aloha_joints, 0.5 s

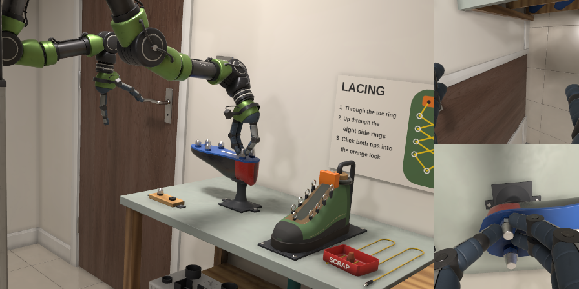R joints -15 25 60 -40 -84 -88, 613 -148 969, 0 1 -100, -30 95 1, 7, tips 0 -13 145, 12 11 146, -12 11 146. L joints 9 -24 126 0 -110 0, 363 264 1036, 53 8 -85, -84 -13 -53, 126, tips 0 75 145, 12 -74 147, -12 -74 147. Torso joints 845. Base. Camera -214 -1496 1287, 47 86 -19, 88 -47 6
[0.152, -0.418, 2.200, 0.001, -1.918, -0.001, 1.00, 0.000, 0.075, 0.145, 0.012, -0.074, 0.147, -0.012, -0.074, 0.147, -0.266, 0.432, 1.048, -0.695, -1.472, -1.541, 0.05, 0.000, -0.013, 0.145, 0.012, 0.011, 0.146, -0.012, 0.011, 0.146, 0.845, 0.000, 0.000, 0.000]

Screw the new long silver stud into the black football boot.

[0.152, -0.419, 2.201, 0.002, -1.918, -0.001, 1.00, 0.000, 0.075, 0.145, 0.012, -0.074, 0.147, -0.012, -0.074, 0.147, -0.192, 0.699, 0.597, -0.303, -1.884, -0.481, 0.00, 0.000, -0.008, 0.144, 0.012, 0.007, 0.145, -0.012, 0.010, 0.146, 0.845, 0.000, 0.000, 0.000]
